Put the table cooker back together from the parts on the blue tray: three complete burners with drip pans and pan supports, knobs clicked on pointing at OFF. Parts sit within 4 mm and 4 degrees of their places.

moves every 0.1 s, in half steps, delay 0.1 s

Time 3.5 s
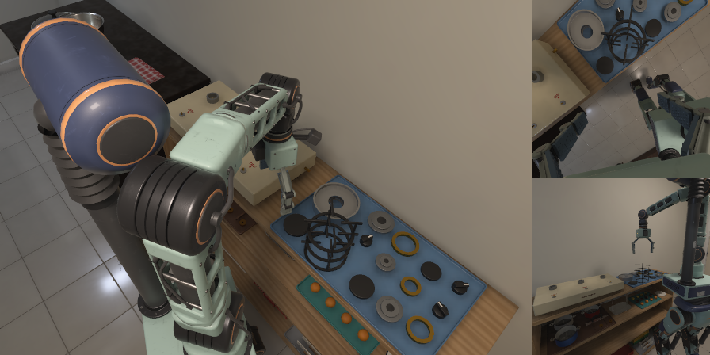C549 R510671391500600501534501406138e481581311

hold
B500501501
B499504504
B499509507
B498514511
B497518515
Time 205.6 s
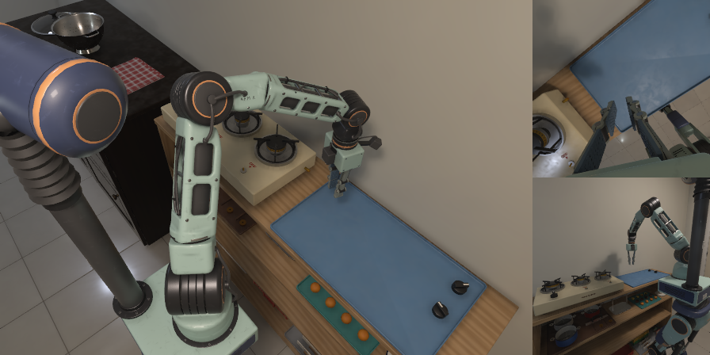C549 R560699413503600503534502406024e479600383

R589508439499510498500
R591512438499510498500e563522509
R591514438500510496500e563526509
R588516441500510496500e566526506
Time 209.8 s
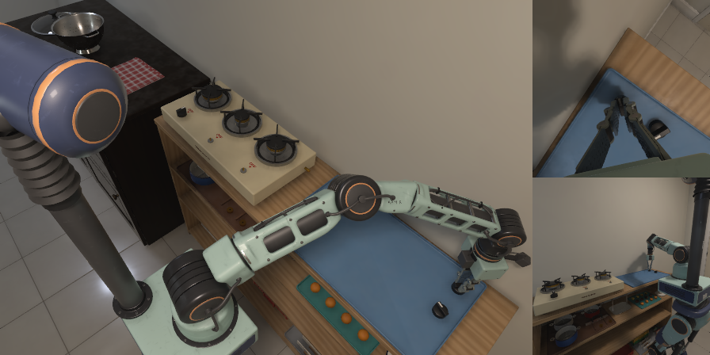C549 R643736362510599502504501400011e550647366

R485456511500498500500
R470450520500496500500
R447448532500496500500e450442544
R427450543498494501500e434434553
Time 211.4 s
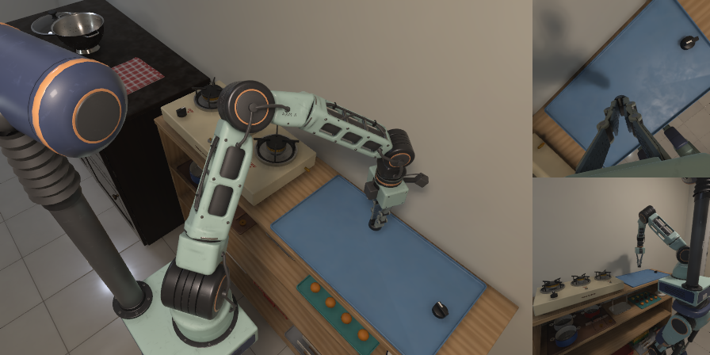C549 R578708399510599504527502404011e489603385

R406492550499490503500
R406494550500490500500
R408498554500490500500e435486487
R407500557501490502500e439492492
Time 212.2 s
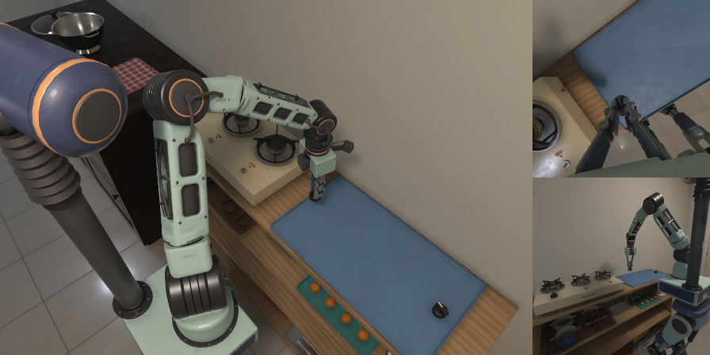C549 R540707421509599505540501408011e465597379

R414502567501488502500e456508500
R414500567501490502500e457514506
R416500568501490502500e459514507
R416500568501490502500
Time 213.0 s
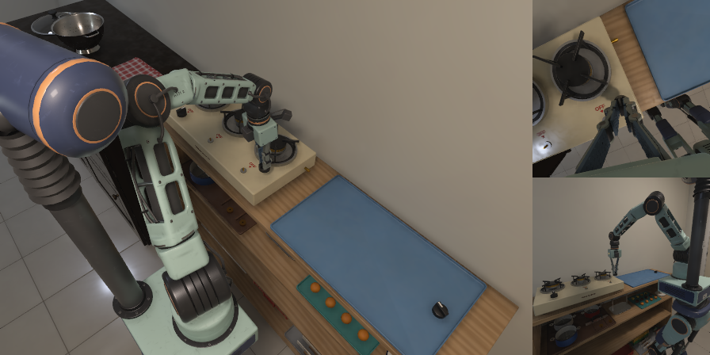C549 R499707452508600506555501416011e445604382

R415502570500490500500e466534522
R414502569500490500500e472534521
R416502568503492501500e477534521
R419502569503492501500e480536524
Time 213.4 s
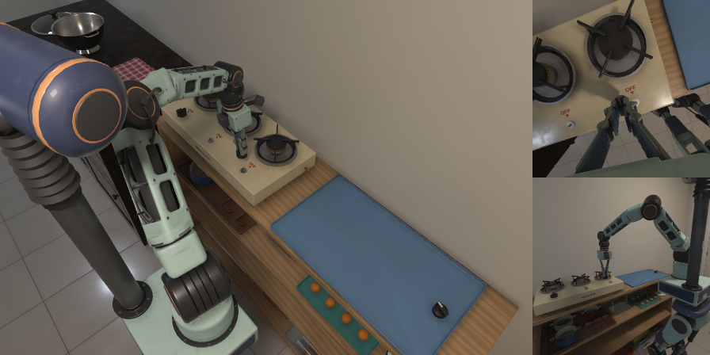C549 R482707465508600506560500420011e439610386

R424502564501492502500e484538527
R428502560501492502500e488538527
R446504546
R463504530503496501500
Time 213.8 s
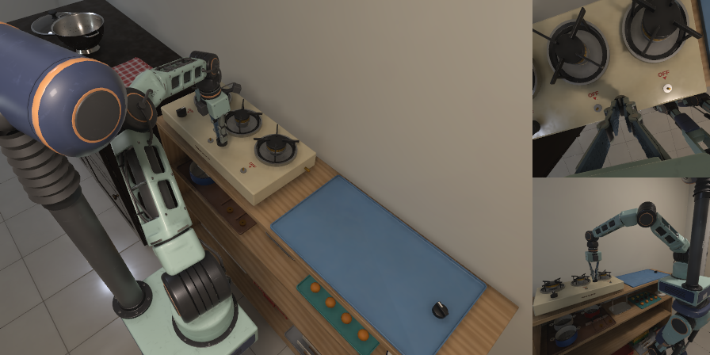C549 R463708480507600507565501424011e435621393

R481502517
R491502509
hold
R498500501
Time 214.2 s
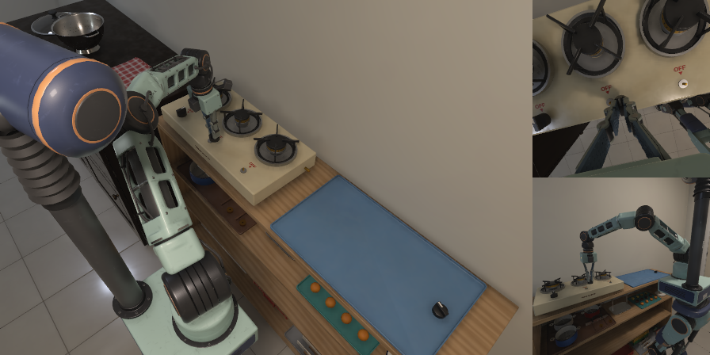C549 R459709483506600508566502425011e435622394

hold
hold
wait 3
R489504516
R478508529
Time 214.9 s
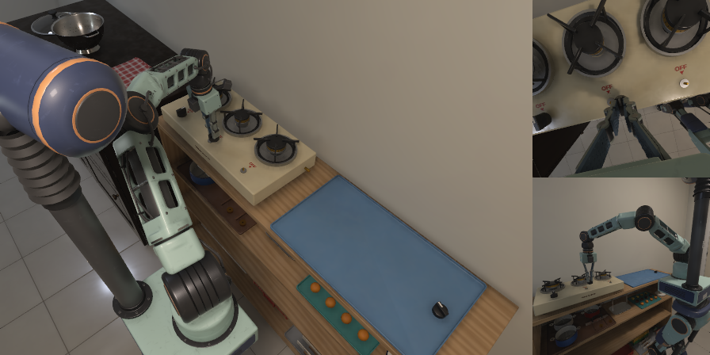C549 R458709485506600508566502425011e435623395

R477512528
R484510518500500500500
R493508510
R497508503
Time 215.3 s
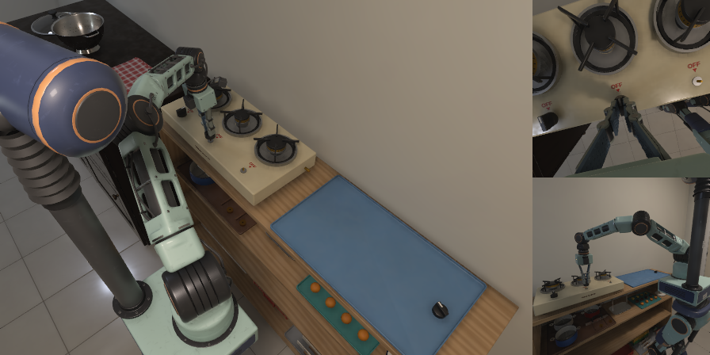C549 R454711489506600507566501425011e436628398

R498510501
R500510500
R500512500
R500514500
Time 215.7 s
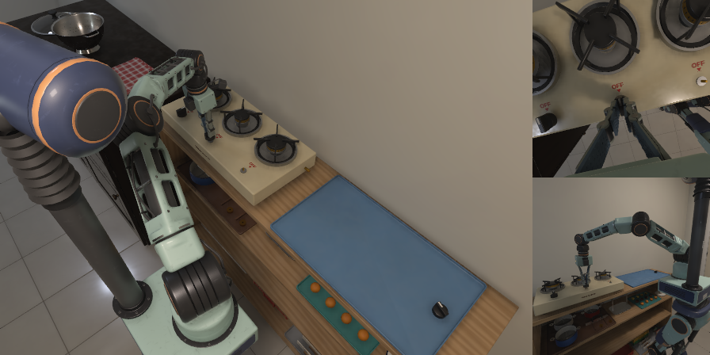C549 R454713489506600507566501425011e435628399

R500516500
R500518500
R500512500
hold
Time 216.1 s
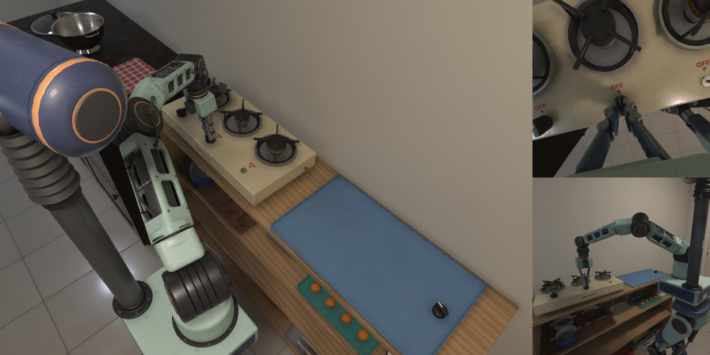C549 R454716489506600507566502425011e435629399

hold
R500514500
R500520500
R503528501
R503534501
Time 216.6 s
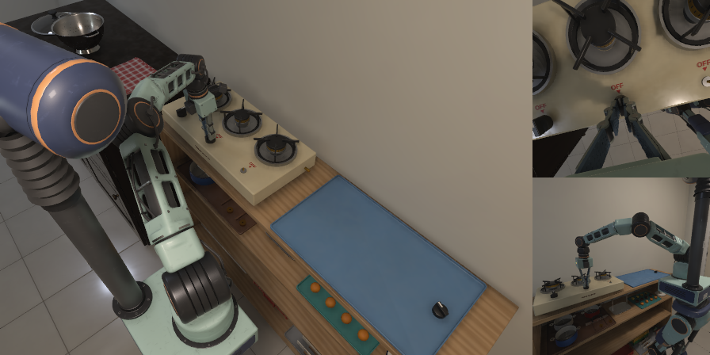C549 R454716489506599508566502425011e435629399

R503536503
R503538503
hold
hold
R503522501
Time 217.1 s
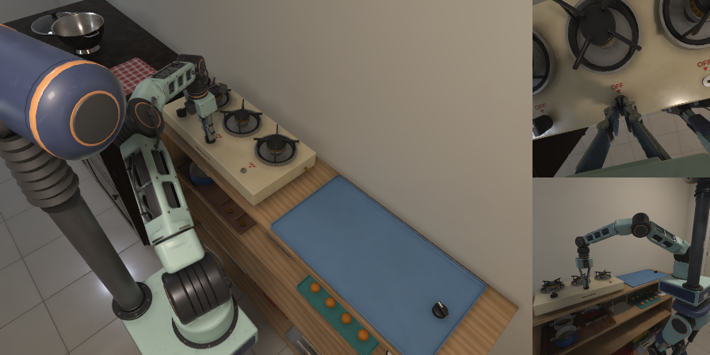C549 R454716489506600508566502425011e435630400

R503508501e493506499
R503502501
R502498499
hold
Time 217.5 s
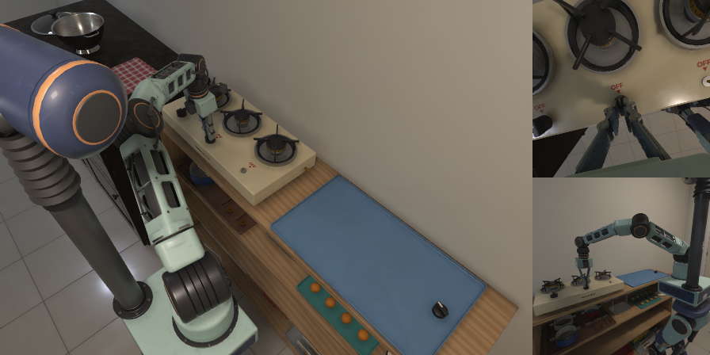C549 R454716489506600507566502425011e435630399

hold
R502498499499500498513
hold
hold
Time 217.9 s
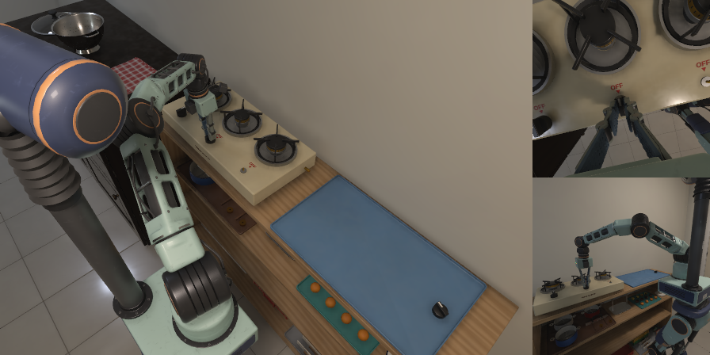C549 R455716489506600507566501425019e435630399

R498500501
R498488501
R500470500
R505456498
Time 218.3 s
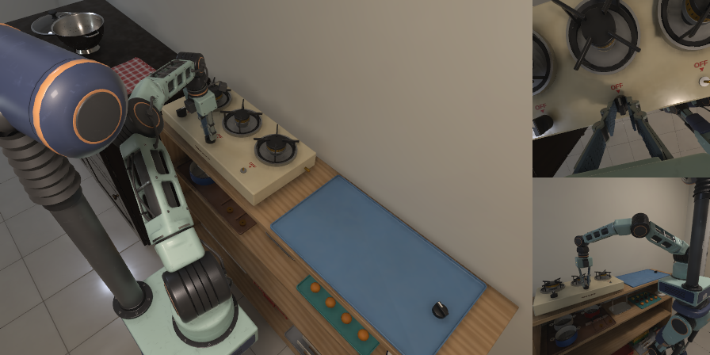C549 R454713489507600507566501425024e435629399

R515452489500498500500
R533456475500494500500
R551462458499490503500
R565470445499488503500
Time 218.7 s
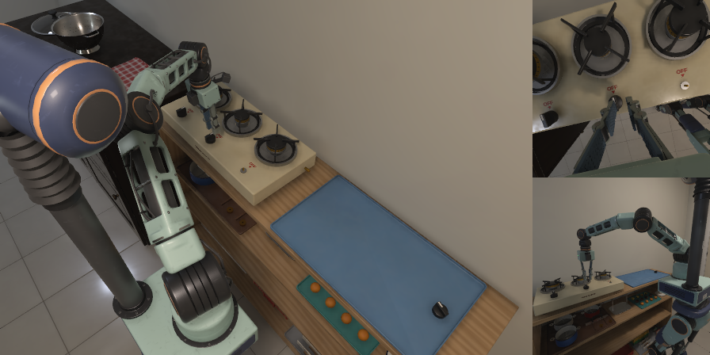C549 R461703484505600507569502428024e438620394

R575478436498486501500e514446463
R576484429497484499500
R577492427497484499500
R577496427497486499500
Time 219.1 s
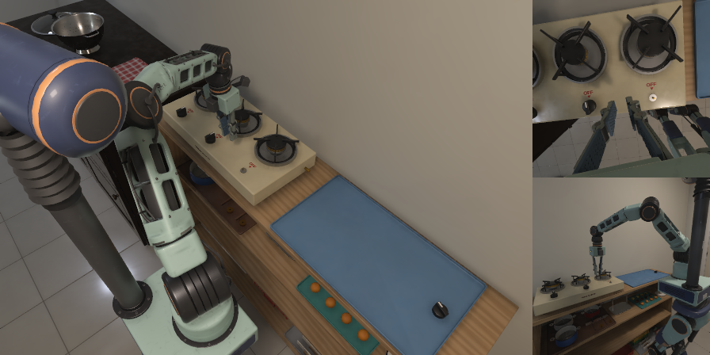C549 R476700471504600508576502435024e441611387

R577498427496486502500
R574502426496484502500e531466471
R576504425497484499500
R575504427497484499500
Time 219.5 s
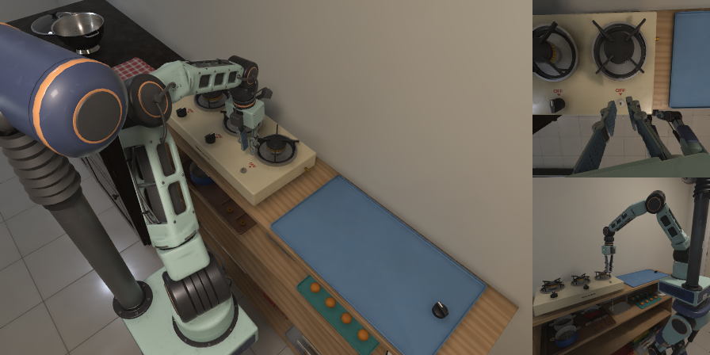C549 R493700455503600507583502445024e448601379

R575506427497482499500
R577508427497482499500
R575508427496484502500e537482484
R576510429496484502500e536488488
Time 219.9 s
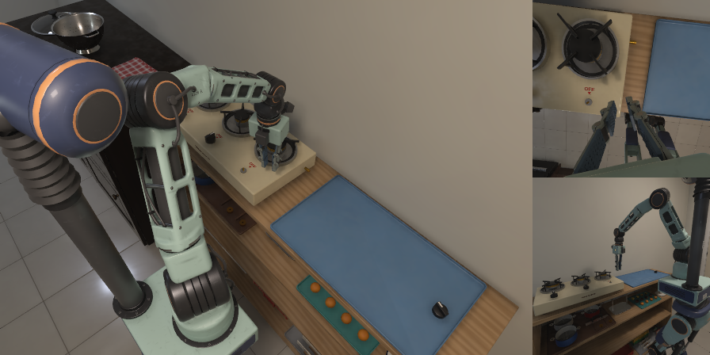C549 R512701437502600507591501458024e460593372

R576512429497482499500e538488487
R578510428497482499500e541490488
R578512428497482499500e541494493
R577514431497482499500e542498497
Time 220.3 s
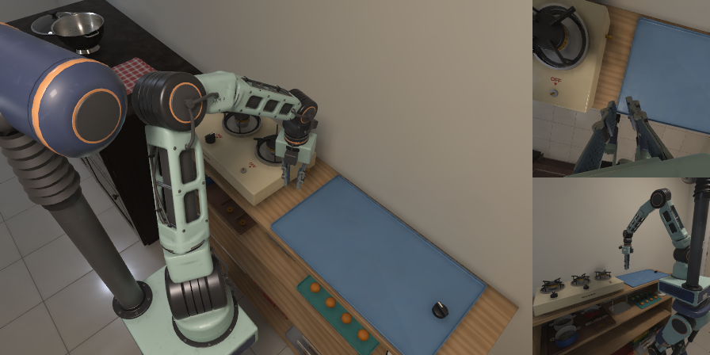C549 R529704421501600506596501470024e469591369

R577514433497482499500e542502501
R577514431498482501500e544504507
R577516431498482501500
R577516433497482499500
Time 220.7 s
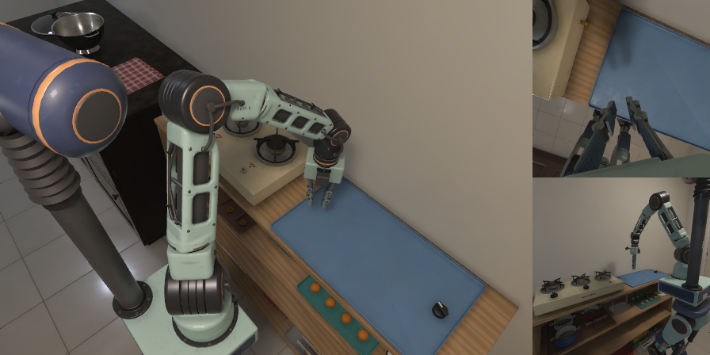C549 R544707408500600505598501482024e476591370

R580516434497482499500
R582518433497482499500
R582518433497482499500e558520512
R580518434497482499500e559522509
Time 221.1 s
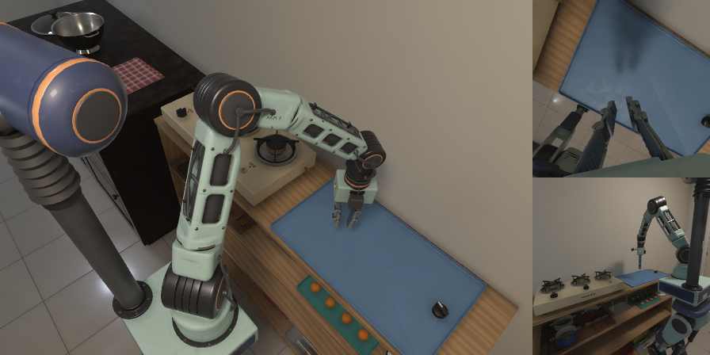C549 R564711392499600503600501498024e492595372

R578518435499484498500e563524503
R580520434499484498500e565526499
R579520437497484499500e566528497
R581520436497484499500e569532493
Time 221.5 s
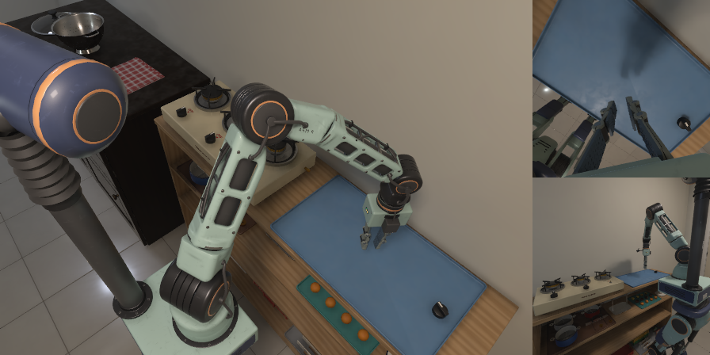C549 R580715379499600502600501509024e503599373

R581520436499484498500e569534489
R581520436499484498503e571536484
R581522436499484498500e570538480
R581522436499484498500e570542475
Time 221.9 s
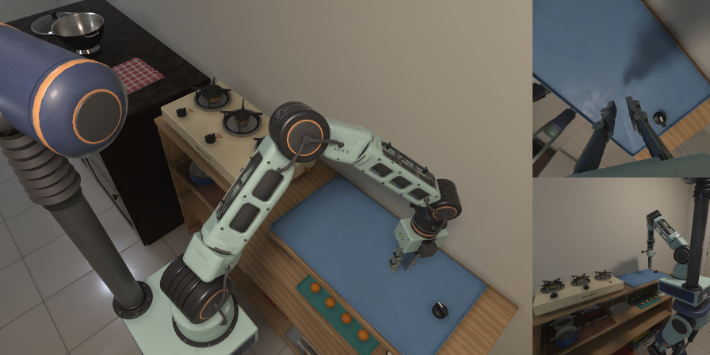C549 R600720363499600501597501523027e523609369

R580522438499486498500e568546472
R576522440499486498500e564546467
R572522444499488498500e557546466
R559518454499490498500e546540471
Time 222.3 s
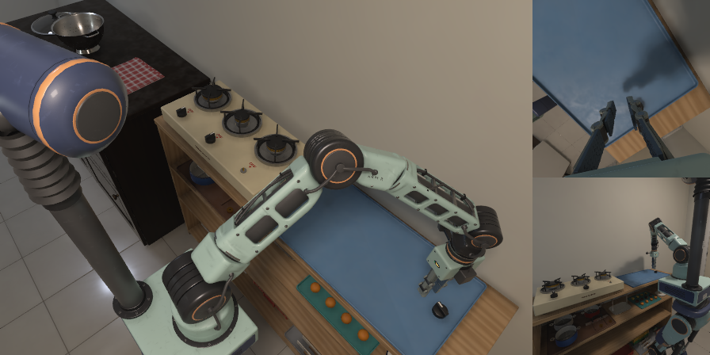C549 R617725350499600500594501533027e538620362

R542514471499492498500e530528480
R525508482e518518487
R513506490
R507504495
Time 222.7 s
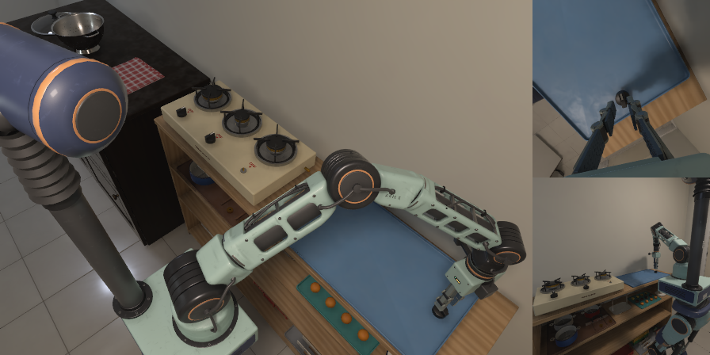C549 R624727345499600500593500536027e543625359

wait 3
R500500500
hold
hold
R500518500
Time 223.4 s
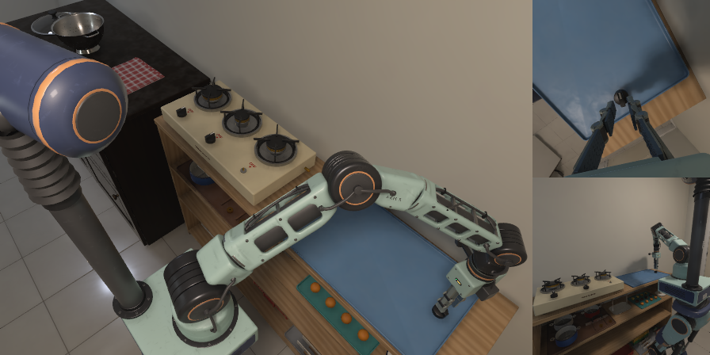C549 R624727345500600500593500536027e544625359

R501536502
R501538502
R500530500
R499520498
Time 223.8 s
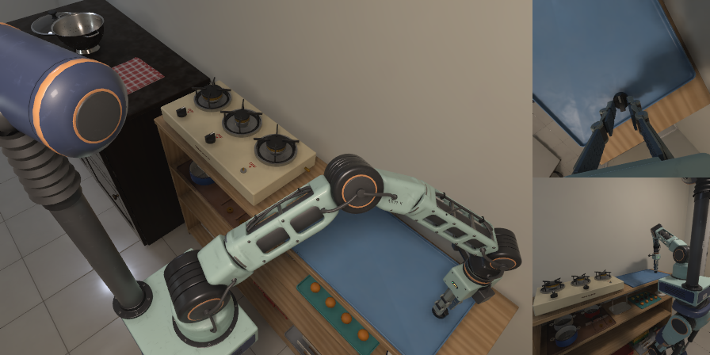C549 R624733345500600500593500536027e545628359

R500514500
hold
hold
R498504501500500500473
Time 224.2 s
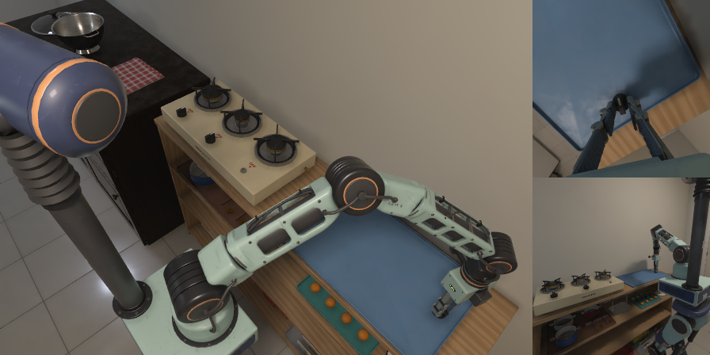C549 R625736345500600500593500536027e546629359

hold
hold
R500504500
hold
